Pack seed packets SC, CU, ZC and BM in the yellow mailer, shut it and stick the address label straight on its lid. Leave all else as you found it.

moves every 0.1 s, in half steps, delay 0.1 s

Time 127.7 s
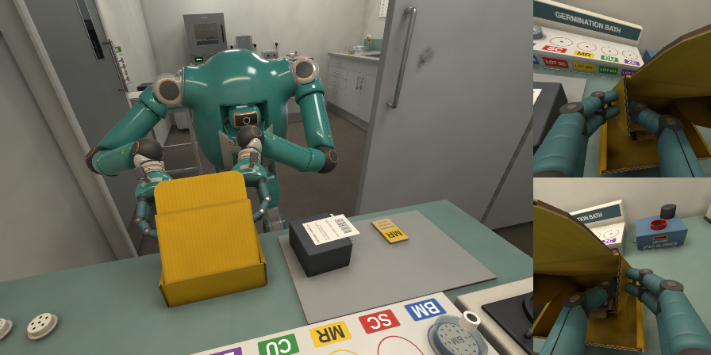C530 R441591352537542417407518467001t500493643i512512646m488511646e359588439 L484591362500543410402482492001t500507643i512488646m488490645e544600445

R501540522463498492500 L492538520463500492500e498548574
R502540518463498492500 L494538518465500491500e494542573
R502540516466500493500 L493540516465502491500e491538570
R503534514472500494500 L492534512472502492500e487530560
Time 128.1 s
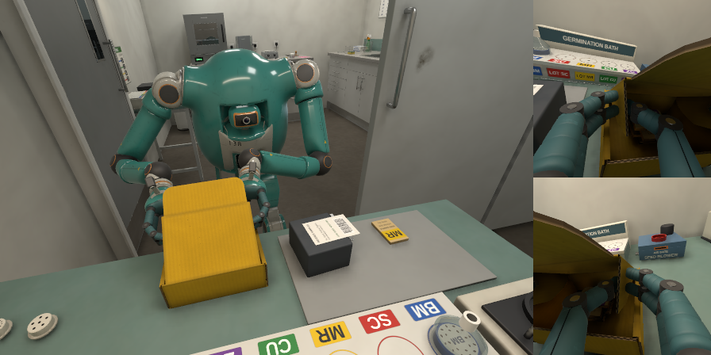C530 R440597356539517410408515463001t500493643i512512646m488511646e364602460 L484598366502518402401485495001t500507643i512488646m488489646e543610460

R505526511481498496500 L494526510480502494500m500505499e482522549
R505508505494498499500 L495508503493502497500e480514531
R504494501507500503500 L494496499506500501500e478508513
R505480495519500504500t500504498 L497482495519500504500e471502500
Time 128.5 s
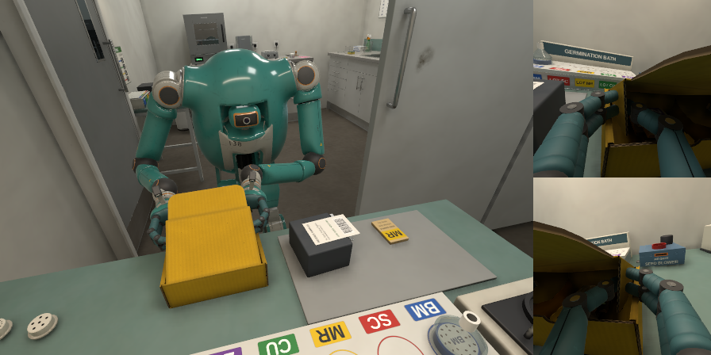C530 R440602358539503408409512461001t500493643i512512646m488511646e373609471 L483602368502504400401489498001t500507643i512488646m488490646e540615471

R506470490528500506500 L498470490528500506500e470494484
R508466488532498507500 L499468486532500507500e471486463
R507468486534498507500 L498468484532502507500
R506474488528500506500 L499474486528502506500
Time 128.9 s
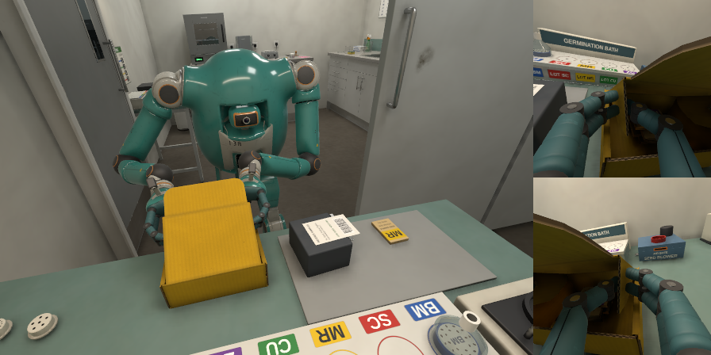C530 R440597356539521410408515464001t500494643i512512646m488511646e363599457 L484597366502522402401485495001t500507643i512488646m488490646e534614467

R505482493520500506500t500503499i500495499m500497499 L498482490519502504500i500504499m500503499
R506490499t500501500i500498500m500499500 L495492497511500502500t500499500i500501500m500501500
R504496501t500499500i500501500m500501500 L496496499504500501500t500501500i500499500m500499500
Rt500498500i500502500m500502500 Lt500502500i500498500m500498500
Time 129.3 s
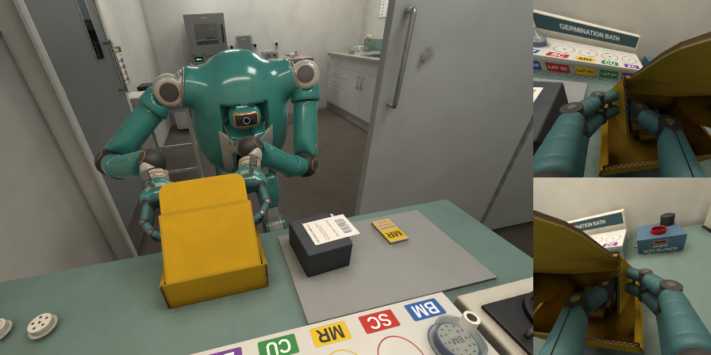C530 R441593354538535414407517466002t500493644i512513647m488512646e359591445 L484593364501536407402483493002t500507643i512487646m488489647e530611461

Rt500496500i500503500m500503500 Lt500504500i500497500m500497500
Rt500495500i500504499m500504499 Lt500505500i500497499m500496499
Rt500490501i500507499m500507500 L498502500t500509501i500494499m500493499
R500500500502500500500t500491501m500507500 Lt500508502i500493500m500493500
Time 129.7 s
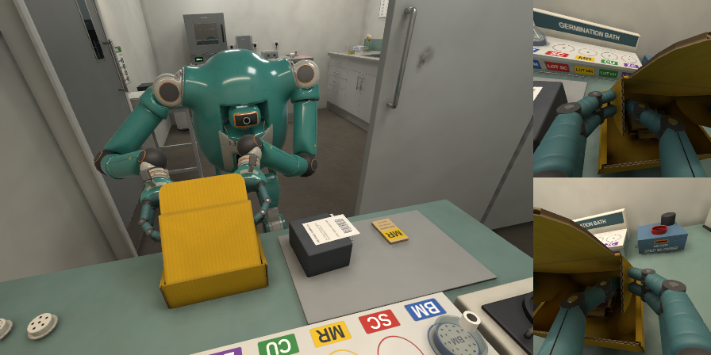C530 R441593354538535415408517466010t500490644i512516647m488516646e359591445 L484593364500537407402483493010t500511643i512483646m488485647e530611461

Rt500493501i500503500m500506500 Lt500507502i500496501m500494500
Rt500496501i500500501m500503500 Li500500501
Ri500499500m500499500
Rm500497500 Li500502500m500502500
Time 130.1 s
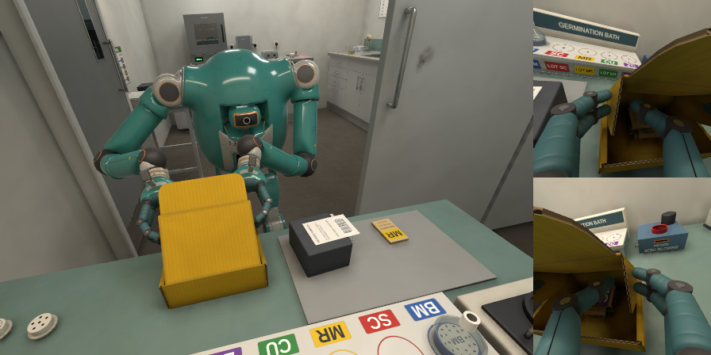C530 R441593354538536415408518466025t500481645i512521647m488523646e359591445 L483593364500537407402483493025t500520645i512478647m488477646e530611461

Lt500501500m500503500
hold
Rt500499500m500498500 Lm500503500
Rm500497500 Lm500503500
Re512516508 Lm500503500
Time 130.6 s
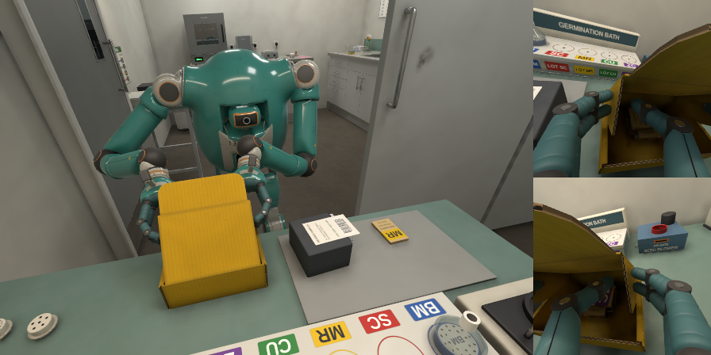C530 R441593354538536415408517466025t500479645i512520646m488522647e359591445 L483593364500537407402483493025t500521645i512480647m488478647e530611461

Rm500497500e527536519 Lm500503500
R502502500m500497500e538548522
Rm500496499e542548523 Lm500503499
Re546546524 Lm500504499
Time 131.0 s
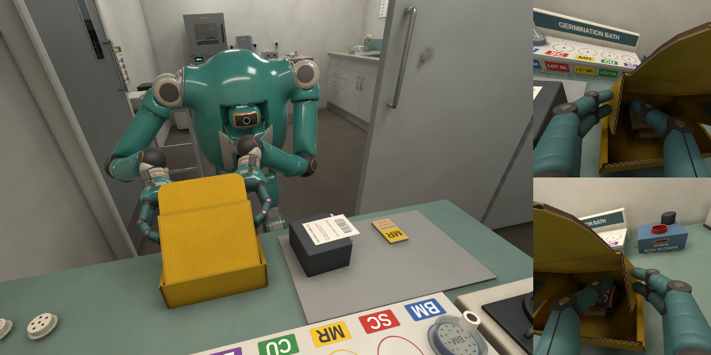C530 R441593354538536415408518466025t500479645i512520646m488521647e364597448 L484593364500537407402483493024t500521645i512480647m488479647e530611461

Re548544524
R497500505500496500500e523524519 L499496513
R492496512500490500500e485494514 L501488533
R488490521500482500500 L499476549501502494500
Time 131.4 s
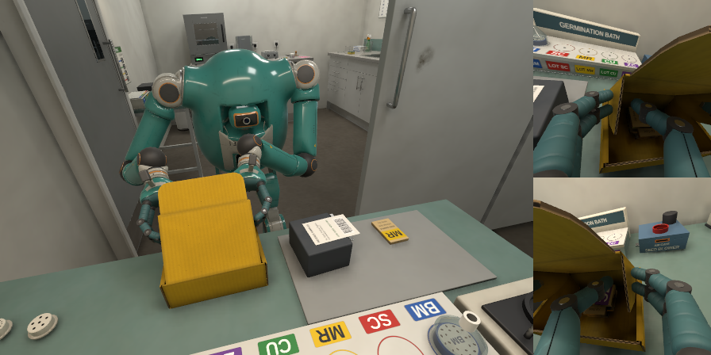C530 R441593355540536416409517464024t500479645i512520646m488520647e372605452 L484593366500537407402483493024t500521645i512480647m488480647e530612461

R484488528500476500500 L499470558501506487500e505502505
R478486531500472502500m500499500 L496470548503508479500m500500499
R474486532502470502500m500501500 L494472530506510470500m500498500
R464488522506472501500 L492474518507512466500
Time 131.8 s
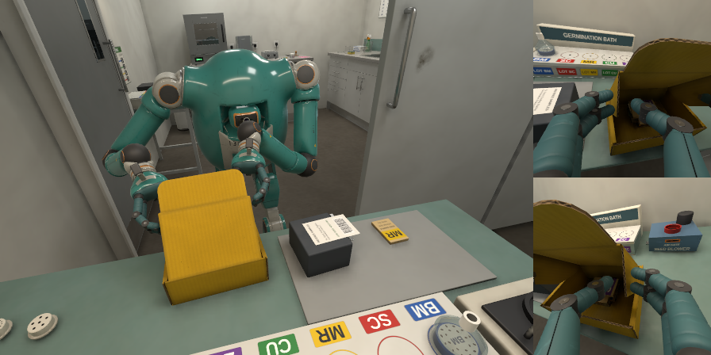C530 R437590361555536425417517447024t500479645i512520646m488518646e359595456 L483586377500538408400495498023t500521645i512480647m488482646e531612462

R453490509511476502500 L491476516507512466500
R446494489515484503500 L491476516507512466500e503476460
R446498469522492505500m500501500e467412473 L492476518507514466500e503474458
R460502450528496508500e494444448 L494476518507514466500e500476461
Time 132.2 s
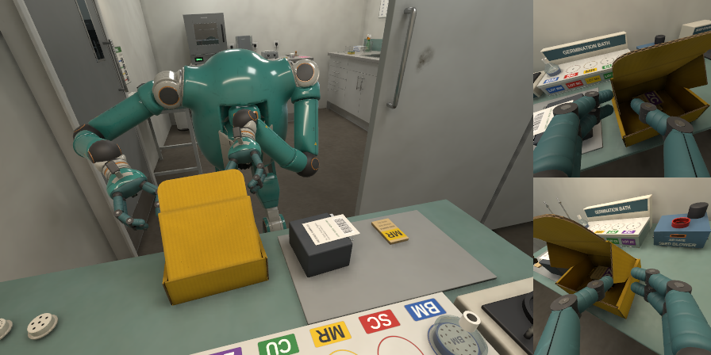C530 R427588362564544437425521437024t500479645i512520646m488519646e342572456 L481581380502542409403522508024t500521645i512480647m488481646e531608455

R482506438530496508500 L491476516505512466500e494474464
R497508431530496508500 L491474516505512468500e490474465
R501508430531498509500t500498500i500502500m500502500 L492476518507512468500e477484479
R507508433531498509500t500497500i500503500m500503500 L491476516507512466500e460494495
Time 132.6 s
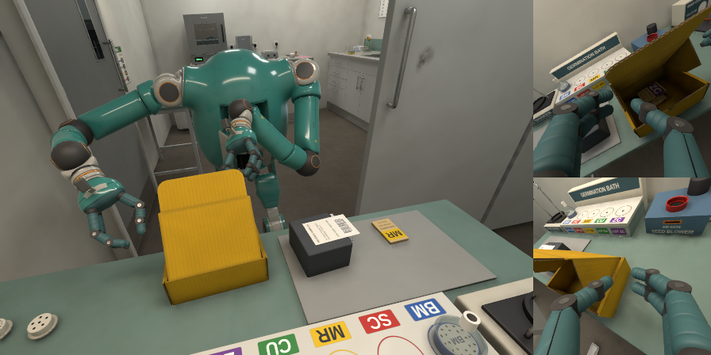C530 R423590348564560451426530440025t500479645i512520646m488520646e344563441 L480576384504545411413545519024t500521645i512480647m488481646e530603447

R514506433531498509500 L489476513507512466500e453496502
R522508432529498510500 L485480505507512466500e453494502
R528506432529500510500 L481482498505514466500e453492502
R537508436529500510500 L478482493505514466500e451492503
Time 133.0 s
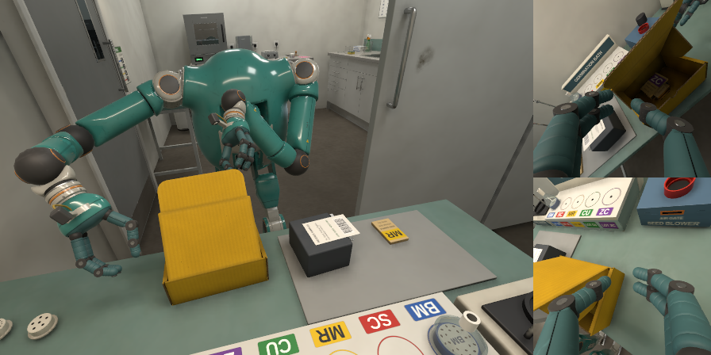C530 R427592334560574468425538446030t500476645i512523646m488523646e357562421 L477571387507547412429565529024t500521645i512480647m488481646e521601446

R544510439529500510500 L473484490505512466500e456484496
R555514451526500508500 L469486482507512466500e471474480
R566520465524498507500 L466488477507514466500
R574526483522498507500 L463488473505514466500
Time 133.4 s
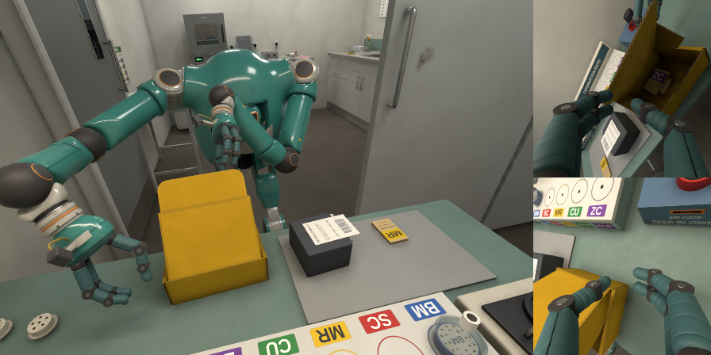C530 R440596322555583489423545455030t500476645i512523646m488523646e384557399 L470567383512549414455580539024t500521645i512480647m488481646e511595443

R580528499518498506500 L463488473505514468500
R578530511511498504500 L464488475505514468500
R574530520506498501500 L466488475505512468500
R560526519506498501500 L469490478504510472500
